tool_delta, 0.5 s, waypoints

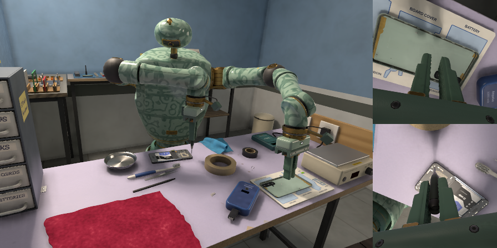R 40 327 773, -1 100 -1, -34 -2 -94, 11. L 336 366 599, 3 99 -12, -80 -4 -59, 12. Base. Camera 419, 2 34 94, 100 -5 0

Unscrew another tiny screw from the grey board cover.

R500500504500501496489 L500500500 B500500500
